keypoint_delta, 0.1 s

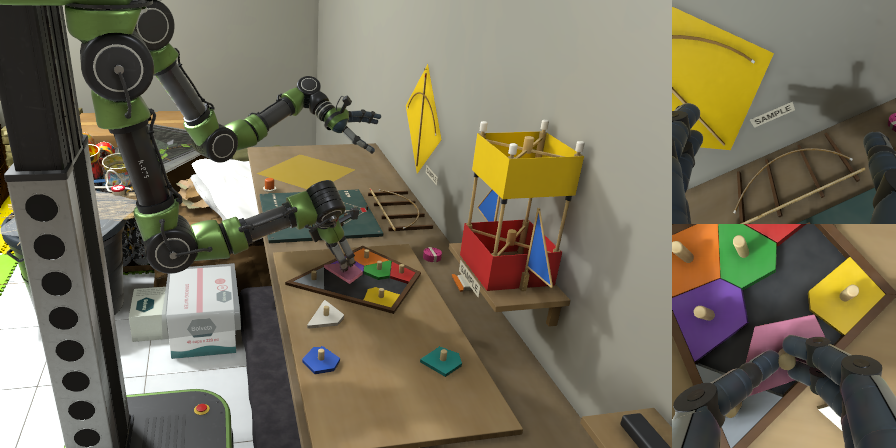R 46 772 1331, 37 92 14, 45 -5 -89, 3, tips 0 -11 144, 12 8 147, -12 9 146. L 131 583 1790, 94 35 0, -14 36 -92, 126, tips 0 75 145, 12 -74 147, -12 -74 147. Base. Camera 866, 1 45 89, 100 -3 0

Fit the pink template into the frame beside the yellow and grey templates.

R517502473484500517489500532t500506498i500495498m500494498 L500500500 B500500500
